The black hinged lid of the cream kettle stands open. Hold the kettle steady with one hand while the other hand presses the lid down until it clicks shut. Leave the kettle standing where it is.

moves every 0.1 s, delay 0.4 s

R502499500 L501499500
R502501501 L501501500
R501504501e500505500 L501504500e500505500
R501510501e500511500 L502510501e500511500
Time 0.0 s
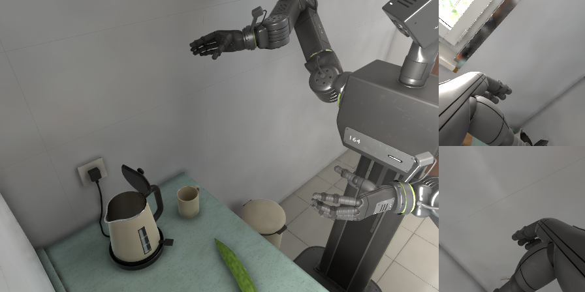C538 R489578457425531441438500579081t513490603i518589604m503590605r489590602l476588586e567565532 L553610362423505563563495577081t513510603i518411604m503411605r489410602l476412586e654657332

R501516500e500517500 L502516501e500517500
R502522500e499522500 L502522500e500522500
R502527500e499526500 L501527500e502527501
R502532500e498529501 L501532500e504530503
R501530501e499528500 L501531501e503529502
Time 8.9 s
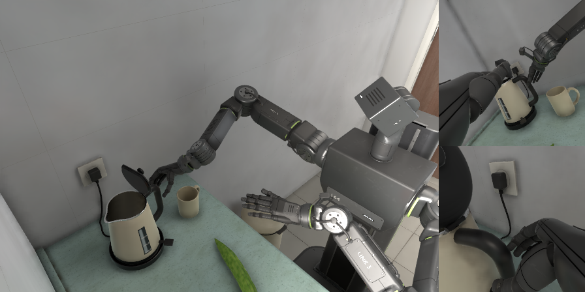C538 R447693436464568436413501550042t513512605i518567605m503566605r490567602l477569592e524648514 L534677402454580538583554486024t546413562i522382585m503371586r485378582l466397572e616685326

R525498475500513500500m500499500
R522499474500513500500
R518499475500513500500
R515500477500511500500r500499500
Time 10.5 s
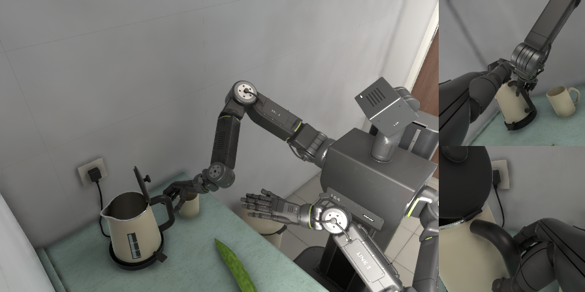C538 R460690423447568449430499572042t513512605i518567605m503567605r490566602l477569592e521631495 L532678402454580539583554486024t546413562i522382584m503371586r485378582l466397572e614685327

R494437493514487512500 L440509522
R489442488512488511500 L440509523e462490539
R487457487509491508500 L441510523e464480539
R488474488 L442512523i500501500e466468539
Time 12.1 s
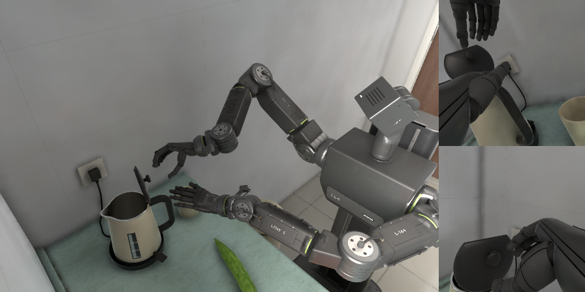C538 R458654423444569454418465546042t513512605i518567605m503567605r490567603l477569592e532621501 L480690422454580539583554486024t546413562i522382585m503371586r485378582l466397572e583670361

L494504503
L493507503
L493508503
L494510502
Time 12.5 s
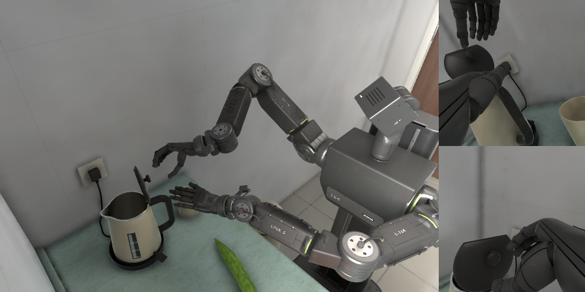C538 R458654423444569454418465546042t513512605i518567605m503567605r490567603l477569592e532621501 L480690422454580539583554486024t546413562i522382585m503371586r485378582l466397572e582670362

L496508501
L498506500
L500504500
hold
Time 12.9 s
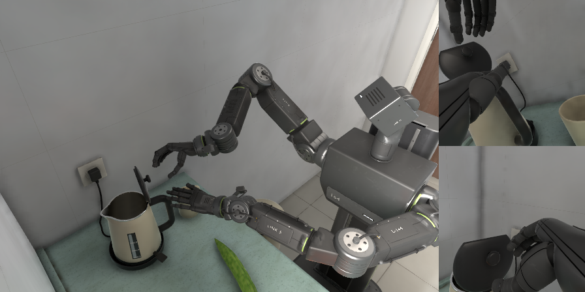C538 R458654423444569454418465546042t513512605i518567605m503567605r490567603l477569592e532621501 L477693423454580539583554486024t546413562i522382585m503371586r485378582l466397572e581671365

hold
hold
Lm500501500
hold
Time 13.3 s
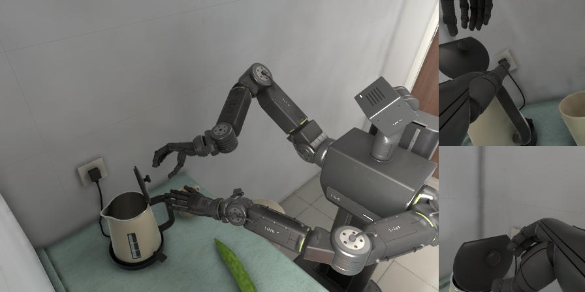C538 R458654423444569454418465546042t513512605i518567605m503567605r490567603l477569592e532621501 L475695423454580539583554486024t546413562i522382585m503370585r485378582l466397572e581672367

L503499500
Lm500501501
Li500501500m500500501
hold
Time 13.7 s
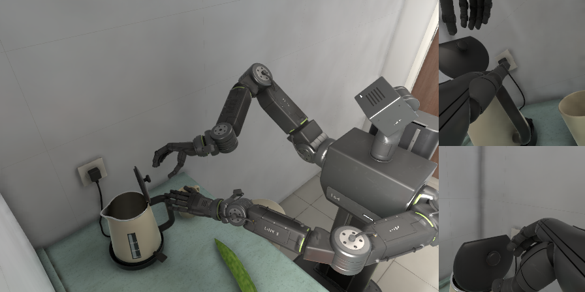C538 R458654423444569454418465546042t513512605i518567605m503567605r490567603l477569592e532621501 L475696423454580539583555486024t546413562i522382584m504371585r485378582l466397572e581672367

Li500497496
hold
hold
hold
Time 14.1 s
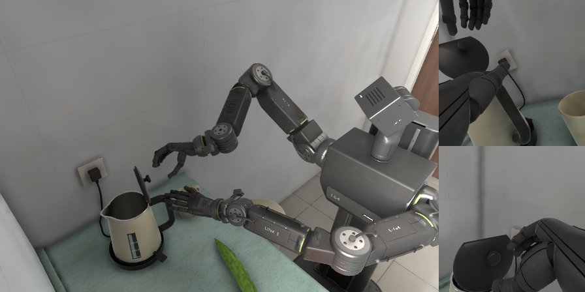C538 R458654423444569454418465546042t513512605i518567605m503567605r490567603l477569592e532621501 L475695423454580539583555486023t546413562i522384587m504371585r485378582l466397572e581672367

L502500501
L502501501i500501500
hold
Li500497496
L502500500
Lm500501501
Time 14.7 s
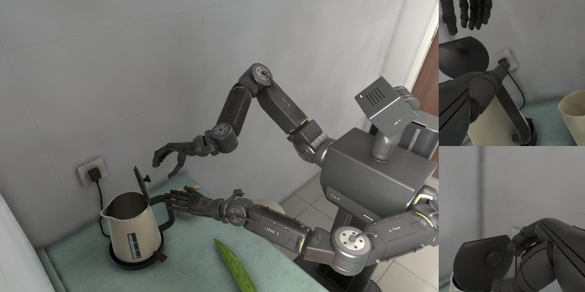C538 R458654423444569454418465546042t513512605i518567605m503567605r490567603l477569592e532621501 L475696423454580539583555486024t546413562i522382585m504371585r485378582l466397572e581672367

L502501500
hold
Li500501500
Lm499502502
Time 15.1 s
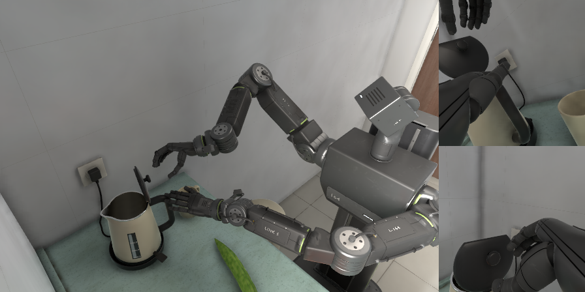C538 R458654423444569454418465546042t513512605i518567605m503567605r490567603l477569592e532621501 L475696423454580539583555486024t546413562i522382585m504370585r485378582l466397572e581672367

Li501497497
Lm499503503
hold
R501500500 Li500500499
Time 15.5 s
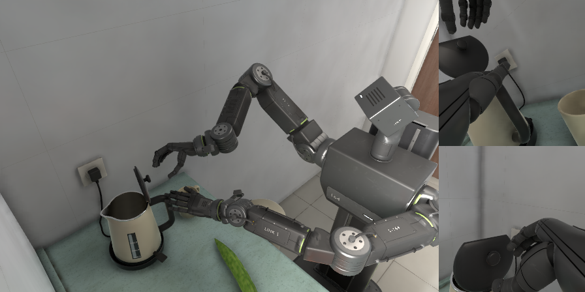C538 R458654423444569454418465546042t513512605i518567605m503567605r490567603l477569592e532621501 L475696423454580539582555486023t546413562i522384587m504370584r485378582l466397572e581673367

R496502498 L502500500i500500499
R489506495 L502501500m499503504
R481509492 Li500501500
R474512490 Li500497496m499504504
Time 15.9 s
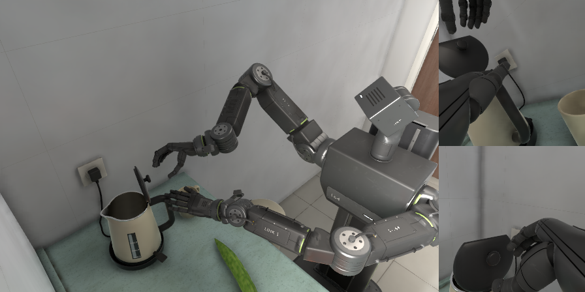C538 R458654423444569454418465546042t513512605i518567605m503567605r490567603l477569592e532621501 L475696423454580539582555486025t546413562i523380583m504370584r485378582l466397572e581673367

R465510485
R457508481 Lm498504505
R454512478 L502501500m498504505
R456519478e475522465
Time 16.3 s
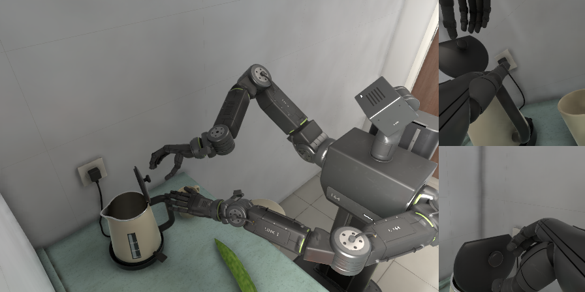C538 R454656421444569454418465546042t513512605i518567605m503567605r490567603l477569592e529621497 L475696423453580538582555486024t546413562i522384586m504370584r485378582l466397572e581673367

R464525482e476526472 Li500501500m498505505
R472528487
R482524492 Li500497496m497506506
R490518495
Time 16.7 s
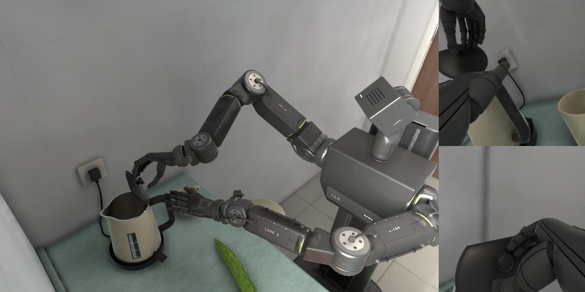C538 R440660415445569454418465545042t513512605i518567605m503567605r490567603l477569592e523624485 L475696423453580539582555486025t546413562i522382584m504370584r485378582l466397572e581673367

R496514497
R499513499 Lm497506507
R500509500 Li500501500
R501504500
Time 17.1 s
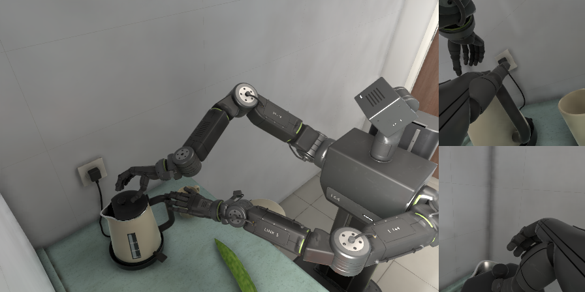C538 R431669411445569454418465545042t513512605i518567605m503567605r490567603l477569592e517630480 L475696423453579539582555486024t546413562i522383586m504370584r485378582l466397572e581673367

R501494500t497498500 Li501497497
R503484501
R508477503t496497500
R513475504t499499500 Li500500499
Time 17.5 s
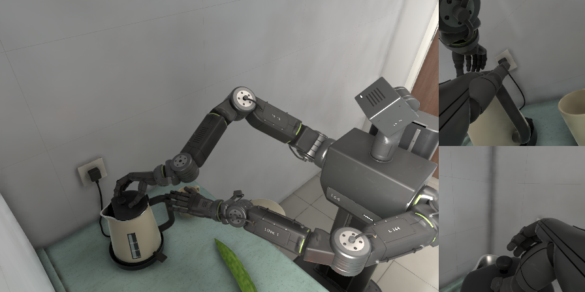C538 R430672410444569453418465546040t515514604i518567605m503567605r490567603l477569592e517632479 L475696423453579539582555486023t546413562i522383586m504371585r485378582l466397572e581673367

R512483504 Li500500499m496507507
Rt501501500
Li500501500
Li500497496
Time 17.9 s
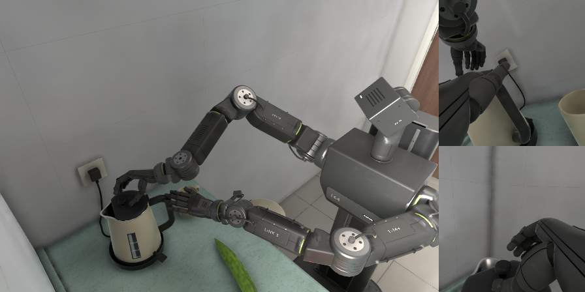C538 R431668411444569454418465546042t512511604i518567605m503567605r490567603l477569592e518629481 L475696423453579539582556486025t546413562i523380583m504370585r485378582l466397572e581673367

Lm497507507
hold
R503498501 L509497499
R507496503499501499500 L522489496
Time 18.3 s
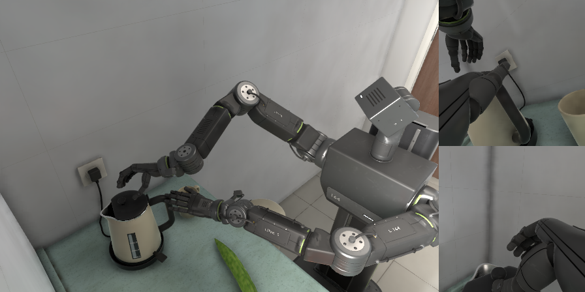C538 R433665412444569454418465546042t512512604i518567605m503567605r490567603l477569592e519628482 L475696423453579539582556486023t546413562i522384586m504371585r485378582l466397572e581673367

R515493508498502498500 L537482492i500501500
R525489514496504497500 L550476487500500499500m500501501e522495453
R536488520495505496500 L558475483499500499500i500497496m502495496e527491450
R544488524493507495500 L561477481m503494494e531490451
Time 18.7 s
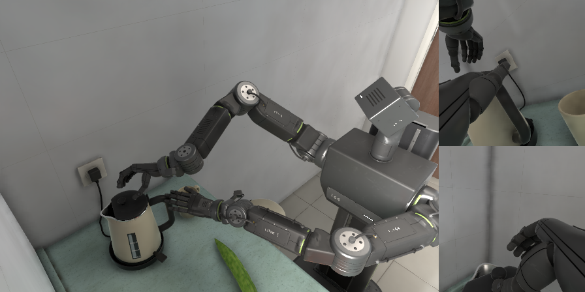C538 R433665412444569454418465546042t513512604i518567605m503567605r490567603l477569592e520628482 L476696423453579539582555486023t546413562i522382584m503373587r485378582l466397572e582673364

R548494527493507494500 L561479480e534493454
R550501528492508493500e512503537 L561481479m501498497e536493457
R548513527492508493500e514501531 L562483478i500501500m500498497e538492459
R544526524492508493500e516497521 L562484478500501498500
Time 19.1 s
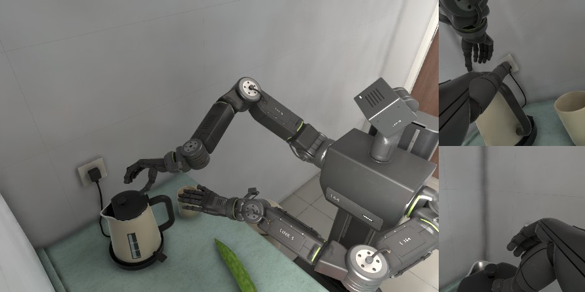C538 R441662416445569453419470551042t513512604i518567605m503567605r490567603l477569592e523626491 L491689418453580538583555486022t546413562i522383586m502373589r485378582l466397572e590673348

R535537519493508493500e513490507 L561484478i501497497
R525546513493508492500e504492496 L560484478
R513553505493508492500e492501487 L552487481
R502555497493508492500 L540491485i500500499
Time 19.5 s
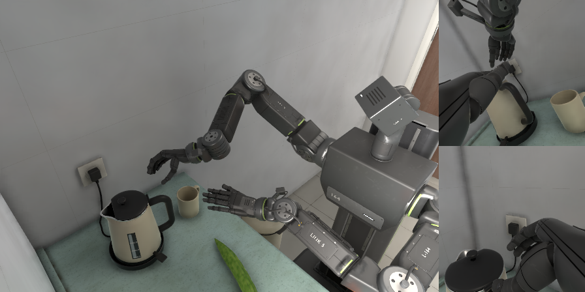C538 R457663425445568451422481560042t513512604i518567605m503567605r490567603l477569592e528626502 L511683411453580538583554486022t546413562i522383586m504373588r485378582l466397572e602671334

R492551490493508493500 L526494491i500500499
R485542484494506495500
R484531483496504497500 L507498498i500501500
R487520485 Li500497496
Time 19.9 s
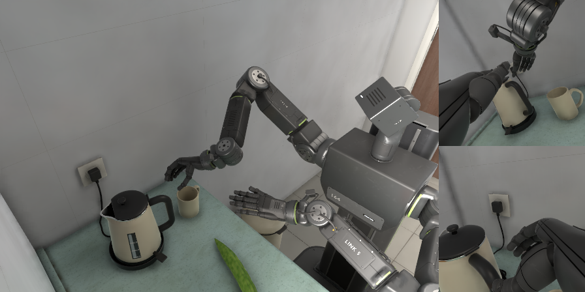C538 R464678429446568450427492568042t513512604i518567605m503567605r490567603l477569592e527625500 L529678404454581538583554486024t546413562i523380583m504373589r485378582l466397572e615668325

R489510494499499499500
R489503507500495500500
R486500518500492500500
R481499525500489500500
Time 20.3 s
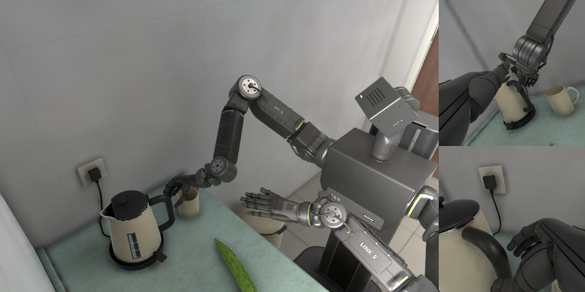C538 R459692424447568449431501573042t513512604i518567605m503567605r490567603l477569592e521629490 L533678403455581538583553486022t546413562i522384586m504373589r485378582l466397572e618667323

R478499527500487500500e505524541 Li500501500
R477499526500485501500e506526540
R477499523500485501500 Li500497496
R478499519500486501500
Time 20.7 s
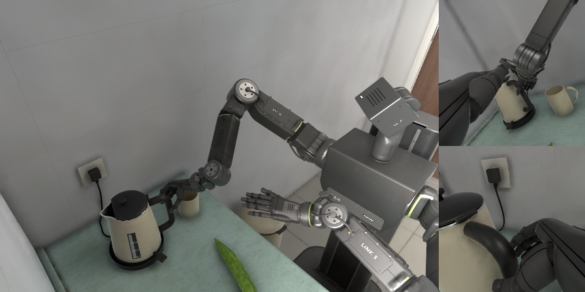C538 R455694426450568446428501569043t513511605i518567605m503567605r490567603l477569592e521632496 L534677403455581538584553485023t546413562i522382584m504373589r485378582l466397572e618667323

R481499514500488501500t500503500
R486498510500491501500
R491498506 Li500501500
Rt500503500
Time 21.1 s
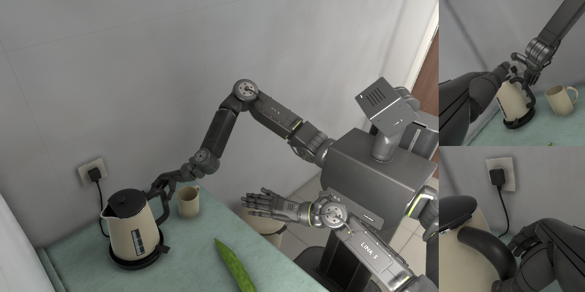C538 R447694434459568439417501556044t513510605i518567605m503567605r490567603l477569592e523639508 L534677403455581538584553485022t546413562i522383586m504373589r485378582l466397572e618667323

R503498503500499500500 Li501497496
R510495504t501503500
R515491509t501497500i500506500m500506500r500506500l500506500
R517486516t500489500i500512500m500512500r500512500l500510499 Li500497496
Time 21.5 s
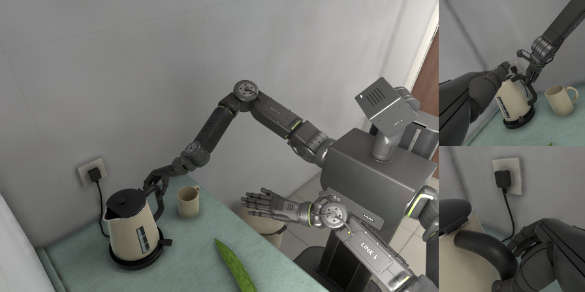C538 R443694437465568435412501547043t512511605i518567605m503567605r490567603l477569592e524641510 L534677403455581538584553485022t546413562i522383586m504373588r485378582l466397572e618667323

R519479525t500482500i500516500m500516500r500516500l500513496
R522472535t500481499i500513500m500517500r500516499l500512495e534477523 Li500501500
R524465542i500508500r500510499l500509495
R524461544i500505499r500507499 Li500497496
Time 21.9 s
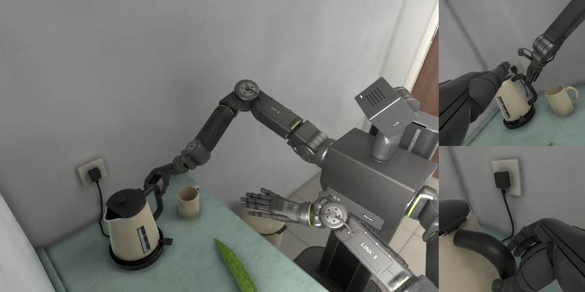C538 R446692439466568435412501547051t513508605i518572605m503572606r490573603l477575591e527641514 L533677403455581538584553485023t546413562i522382584m504373588r485378582l466397572e618667323

R521464540i500503499l500502499
R516471531l500499501
R511481519i500503499l500499501
R506489510l499500500 Li500501500
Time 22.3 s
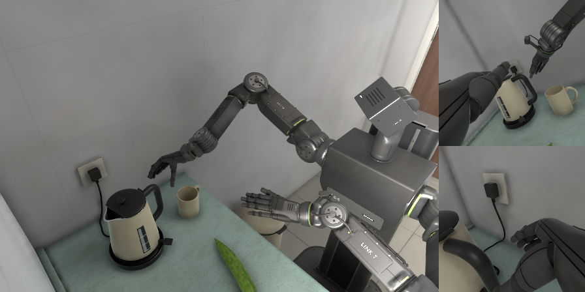C538 R452684449466567434412500547081t513491604i518586605m503588606r490588602l477587586e539632521 L534677403455581538584553485022t546413562i522384587m504373588r485378582l466397572e618667323

Rl500501499
Li501497496
hold
hold
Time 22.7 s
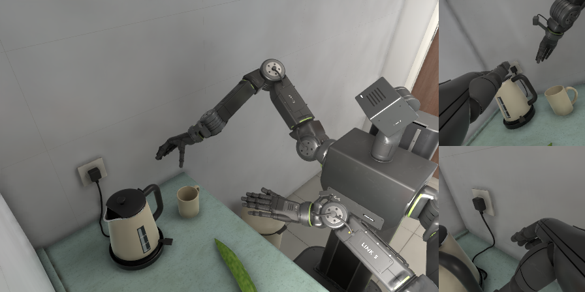C538 R457675459466567434412501547081t513490603i518587605m503589606r490590602l477587586e549624522 L534677403455581538584553485023t546413562i522382584m504373588r485378582l466397572e618667323

hold
Li500498497
Li500501500
hold
